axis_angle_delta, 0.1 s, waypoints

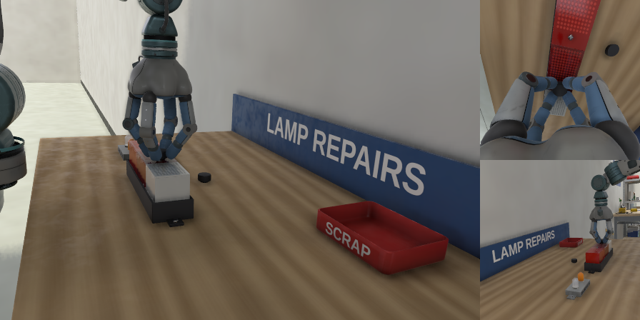R 465 -111 950, 0 0 -100, 85 -52 0, 21, tips 0 -20 156, 20 0 157, 0 20 157, -20 0 157. Base. Camera 340 -815 1130, 36 90 -27, 93 -36 5

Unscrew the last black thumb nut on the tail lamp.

position: 0.0 0.0 0.2; rotation: 0.01 0.01 1.00 18.2; gripper: 0.6; thumb: 0.0 1.8 -1.0; index: -2.7 0.0 -1.7; middle: 0.0 -2.9 -1.7; ring: 2.8 0.0 -1.7
base: 0.0 0.0 0.0
